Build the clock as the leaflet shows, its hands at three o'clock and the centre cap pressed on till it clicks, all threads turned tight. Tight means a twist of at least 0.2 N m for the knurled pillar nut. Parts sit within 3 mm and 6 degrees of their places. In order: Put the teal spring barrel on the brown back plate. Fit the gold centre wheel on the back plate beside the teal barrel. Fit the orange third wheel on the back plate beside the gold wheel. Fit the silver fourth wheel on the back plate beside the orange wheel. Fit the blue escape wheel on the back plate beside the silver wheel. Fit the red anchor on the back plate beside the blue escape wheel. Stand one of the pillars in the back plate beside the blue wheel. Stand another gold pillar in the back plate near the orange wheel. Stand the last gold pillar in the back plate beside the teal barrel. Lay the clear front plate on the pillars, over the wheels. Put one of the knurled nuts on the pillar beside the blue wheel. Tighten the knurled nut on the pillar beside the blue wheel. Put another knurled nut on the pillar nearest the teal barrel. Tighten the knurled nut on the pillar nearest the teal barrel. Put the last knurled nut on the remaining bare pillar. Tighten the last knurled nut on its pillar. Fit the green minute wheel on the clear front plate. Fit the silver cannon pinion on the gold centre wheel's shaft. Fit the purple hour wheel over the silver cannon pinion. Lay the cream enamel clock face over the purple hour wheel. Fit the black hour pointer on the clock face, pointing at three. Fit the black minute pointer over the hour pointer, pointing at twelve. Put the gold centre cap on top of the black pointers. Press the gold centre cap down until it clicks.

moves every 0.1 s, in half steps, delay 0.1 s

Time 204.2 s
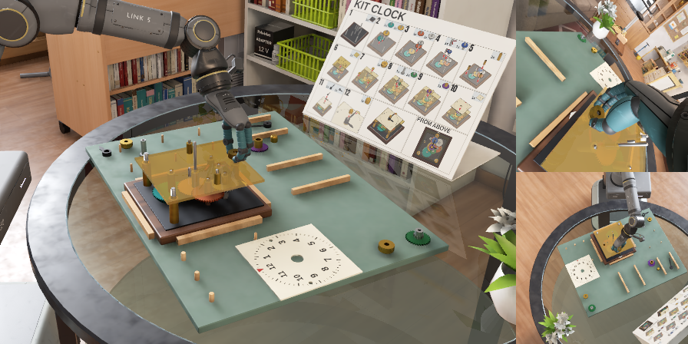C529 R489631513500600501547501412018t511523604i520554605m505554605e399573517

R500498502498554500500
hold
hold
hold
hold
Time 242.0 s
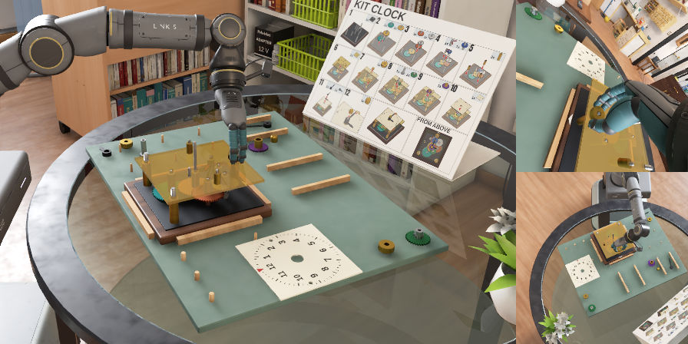C529 R490632513501600500509500400023t511520605i521555606m506557606e407587524

Rt501496500i499510499m500507499
Rt501498500i499506500m500505499
Ri499501500m500501500
hold
hold
R500500498500488500500m500499500
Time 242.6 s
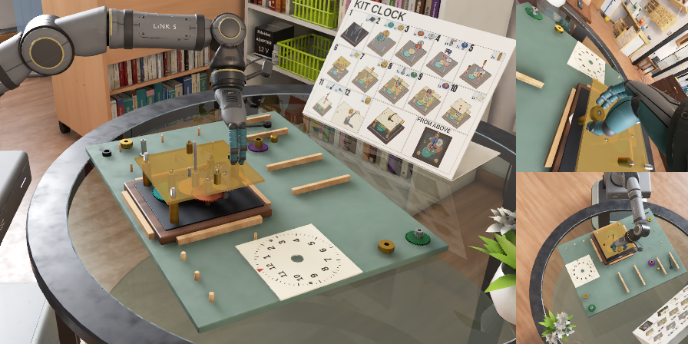C529 R490632513500600500509500400034t512516605i520563605m506563605e407587524

R500500498500452500500
R500498498500416500500
R498498498500388500500e419394453
R498498500500372500500
R498498500502364500500
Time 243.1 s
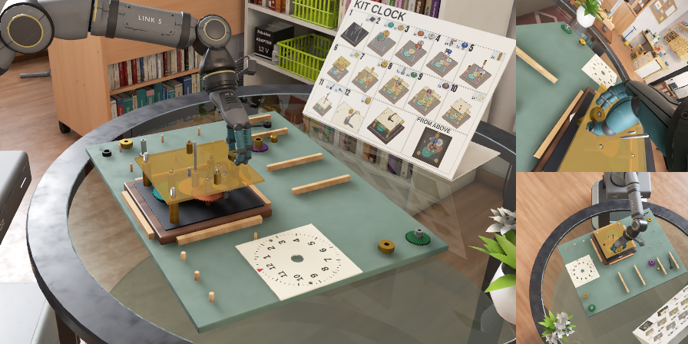C529 R490632513500600500553500415034t512516605i520563605m506562605e396571517

R498498502502362500500
R498500500502362500500
R500498500500362498500
R502498498502362498500
R504496497502362498500
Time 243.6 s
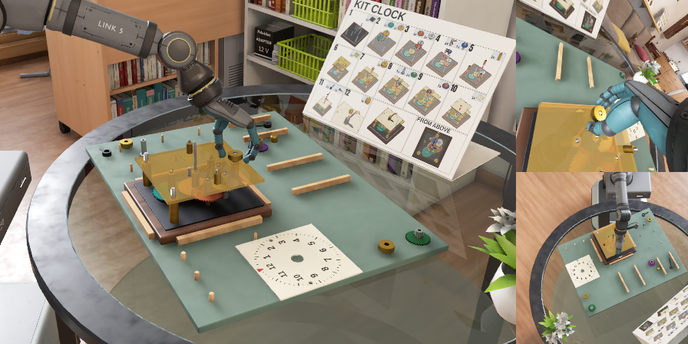C529 R489632513498600500599502489034t512516605i520563605m506562605e388565504

R503494495504362499500e545594379
R503492493506366499500
R501494492506400499500
hold
hold
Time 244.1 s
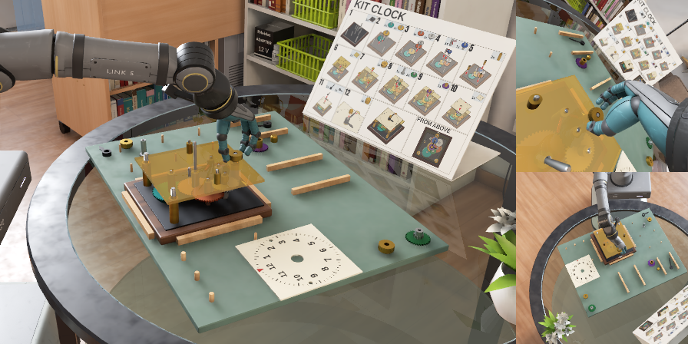C529 R490631513500600499563501577034t512516605i520562605m506562605e398583483

hold
hold
hold
R500500500500500500500
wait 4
R502500500
hold
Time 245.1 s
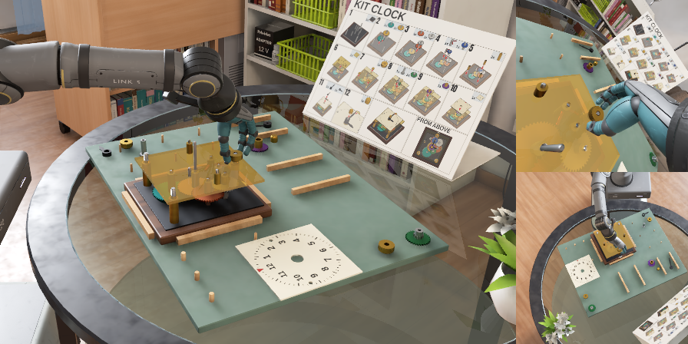C529 R489632513499600500560500580034t512516605i520562605m506562605e399584483

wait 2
R500498500t500503500i500498500m500498500
Rt500505500i500496500m500495500
R500498500500500498500t500505500i500496500
Rt500505500i500496500m500495500
Rt501500500i500496500m500495500
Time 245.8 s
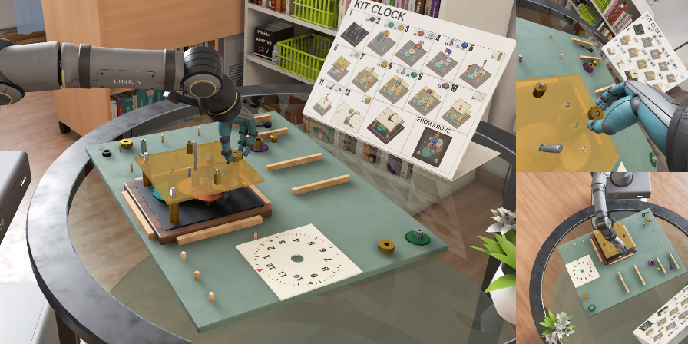C529 R490632513500600500560500580026t513520605i520559605m506558605e399584483

R500498500500506500500t500499500i500496500m500495500
R500498500500540500500i500496500m500495500
R500500500500580500500i500496500m500495500
R498500500500610500500i500496500m499500500
R498502500500624500500i500495500m500500499
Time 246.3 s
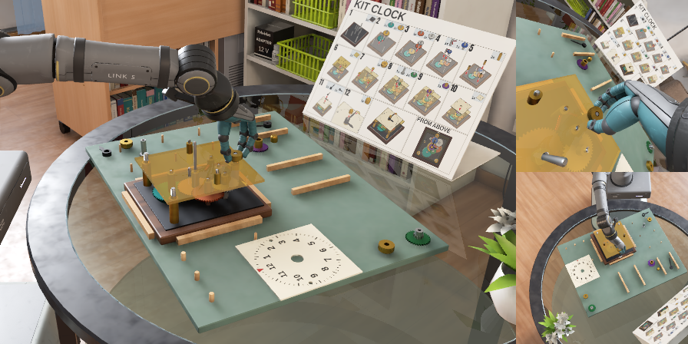C529 R490631513500600499574500568022t512518605i520554605m506553606e395579484

R498500498500626500500t500503500i499500500m500497499
R500498498500628498500t501510498i499498499m500494498
R499496496500628498500t501516496i499495498m499490497
R499496496499628496500t502518494i499491497m499488495
R499494496498628498500t501516495m499487495
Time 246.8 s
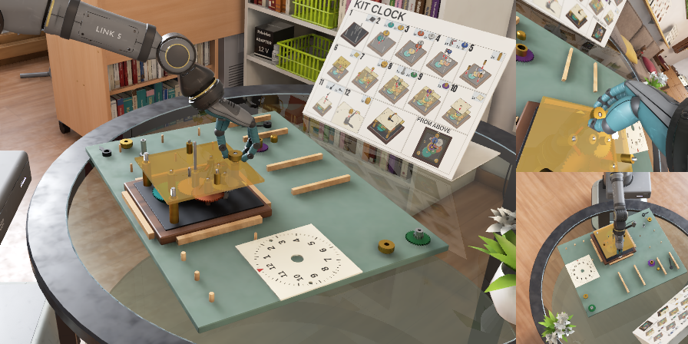C529 R490632513499600501597502476018t513522604i520552605m505554606e389565509

R499496496498630498500e550542567
R500496498498630498500
R498496498496622499500
R496496501496588501500
hold
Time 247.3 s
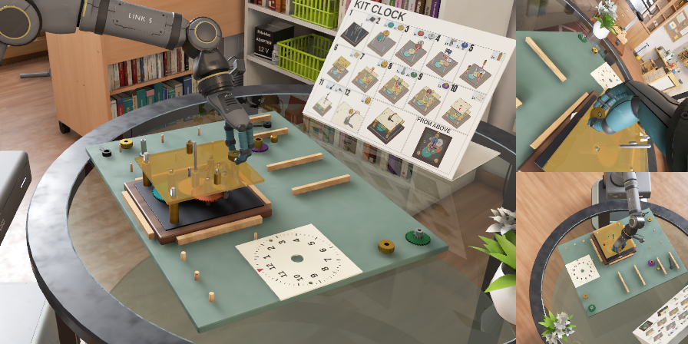C529 R490632513500600501547501412017t514522604i520551605m505554606e399574520

R496496503500516500500
hold
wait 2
Rt499508498i499496499m500493498
Rt500499500i500499500m500499500
R498494502i500501500m500501500
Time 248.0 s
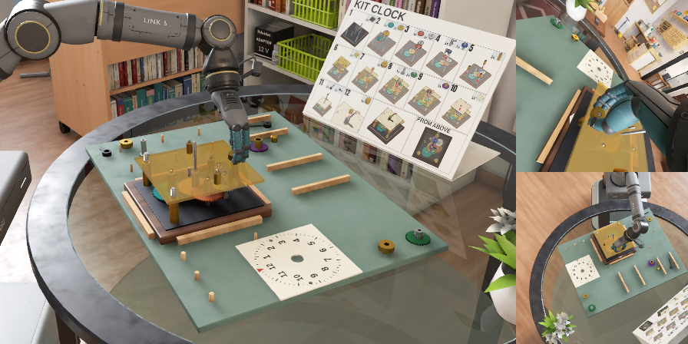C529 R490632513500600500528500404018t514523604i521552605m505554606e403579522

Rt500498500i500501500m500501500
Rt500498500i500502499m500501499
Rt500497500i500502499m500502499
Rt500494500i500508499m500507498
Rt499496500i499509500m500507498
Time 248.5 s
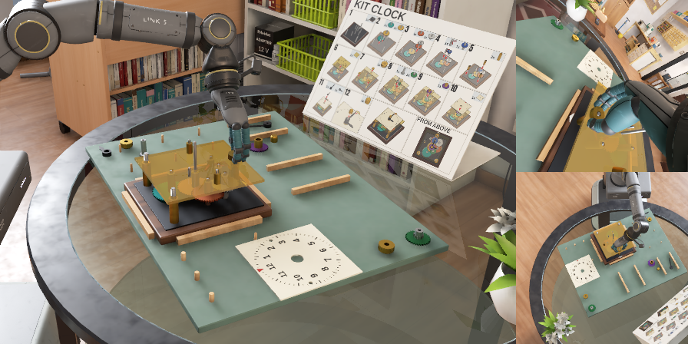C529 R490631513500600500528500404025t514519604i521556605m505558606e403579522

R500500498t499498500i499507500m500504499
Ri499502500
Rm500499500
hold
R500500500500480500500
R500500500500442500500
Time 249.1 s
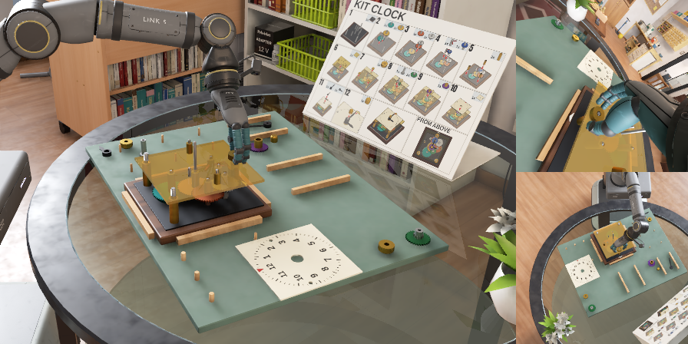C529 R490631513500600500528500404034t513516604i520563605m505563605e403579522

R500500498500408500500
R498498498500388500500
R498498500500382500500
R498498500502380500500
R500498500502378500500
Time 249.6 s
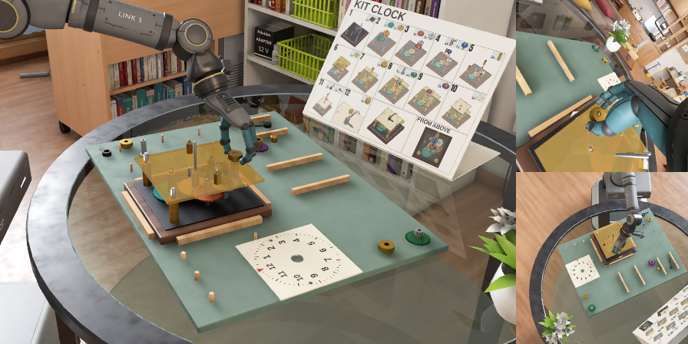C529 R490632513499600500582500443034t513516604i520563605m505563605e390566513

R500498498502380498500e482496404
R502498498502380498500
R502496498502380498500
R504494497502380498500
R504492497504380497500
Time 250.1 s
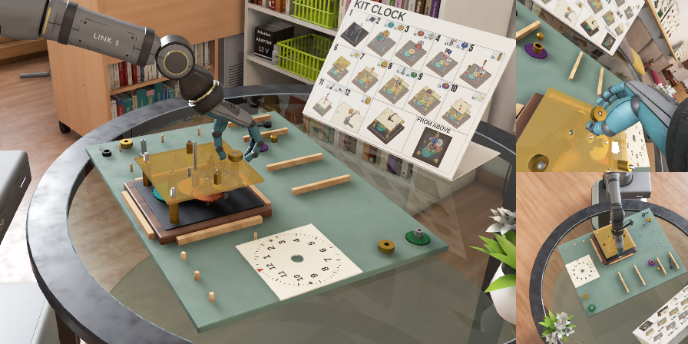C529 R489632513499600499598502518034t513516604i520563605m505563605e389567497

R501494496504400499500
R501496494504436499500
R499498496
hold
hold
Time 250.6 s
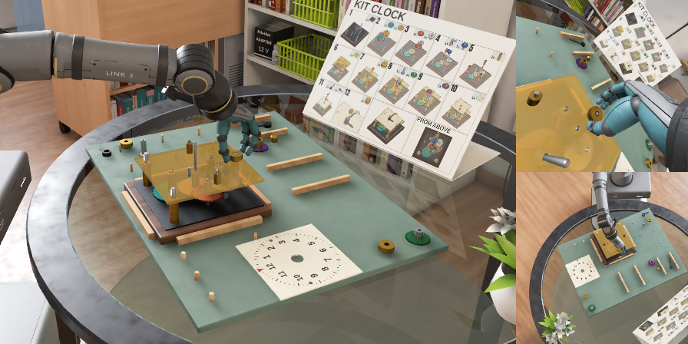C529 R490631513500600499569500572034t513516604i520563605m505563605e396580484

hold
hold
R500500500
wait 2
Rt500504500i500496500m500496500
R498500500
Rt500504500m500496500
Rt500503500i500497500m500496500
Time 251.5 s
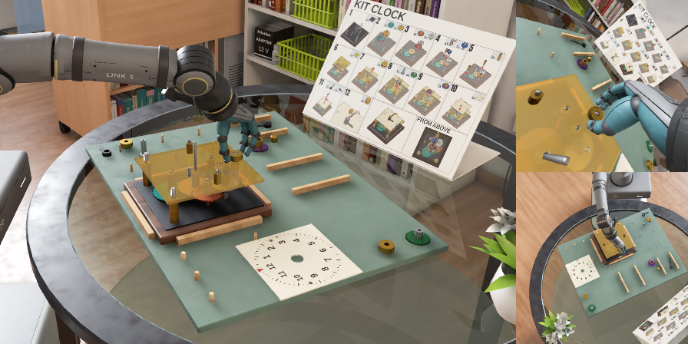C529 R490632513500600500569500572029t513519604i520560605m505560605e396580484

Rt500503500i500497500m500496500
Rt500499500i500497500m500496500
Rt500498500i500497500m500496500
R500500500500506500500i500497500m500496500
R500500500500544500500i500497500m500501500
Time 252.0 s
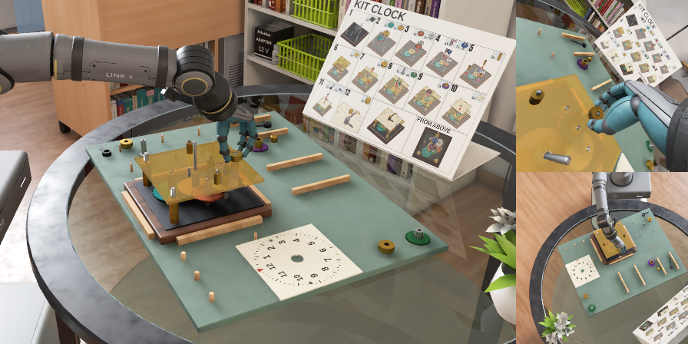C529 R489632513500600500569500572023t513519604i520556605m505555605e396580484

R500500500500586502500i500496500
R498502500500618502500
R500500498500628500500t500509498m500495498
R500496498499614496500t501518496i499494498m499490497
R499494496499596496500t502524492i498491496m499487495
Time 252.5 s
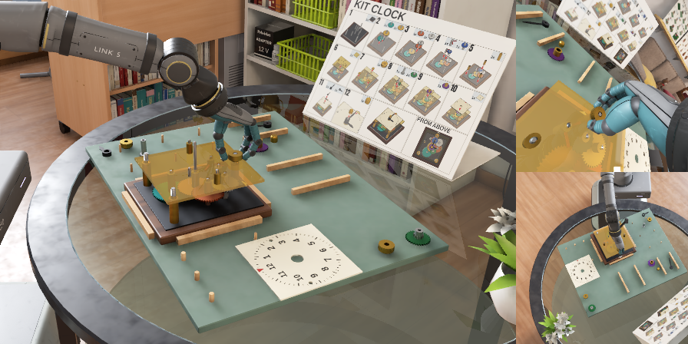C529 R489632514498600500597502524022t513520604i520552605m506556605e390568495

R499494496500580498500t502521493m499487495
R501494496500574498500t501521493i498489496m500485494
R501494496500574498500
R499494496498574498500
R499494496498572500500e524520537
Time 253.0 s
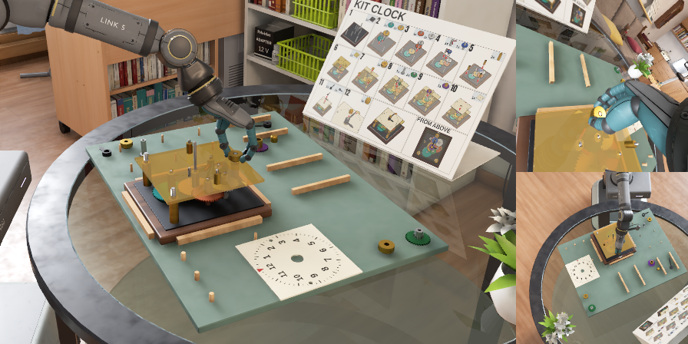C529 R490632513500600501591500458017t514524604i520552605m506555605e390565513

R498496498498572500500
R498496498500572500500
R498496498498570500500
R498496498498550500500
hold
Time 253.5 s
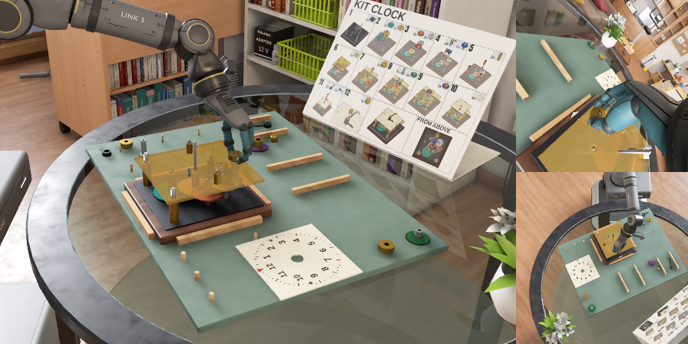C529 R490632513501600500562500421017t514524604i520552605m506555605e395570518

hold
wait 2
Rt499511497i499495498m499492497
Rt500499500i500499500m500499500
Ri500501500m500501500
Rt500499500i500502500m500502500
